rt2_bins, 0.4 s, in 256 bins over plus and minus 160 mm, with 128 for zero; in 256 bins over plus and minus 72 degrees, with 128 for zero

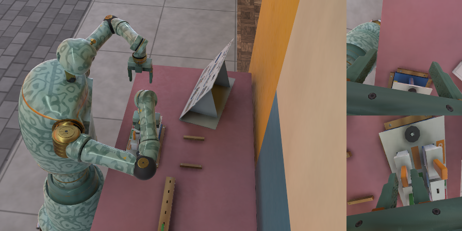R 399 -94 970, 0 0 -100, -97 22 0, 22. L 385 258 991, -1 1 -100, 98 -22 -1, 90. Base. Camera 386 -1251 2244, 8 70 -71, 100 -10 1

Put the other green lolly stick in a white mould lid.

0 131 94 172 128 128 128 203 128 128 128 128 128 128 47 128 128 128
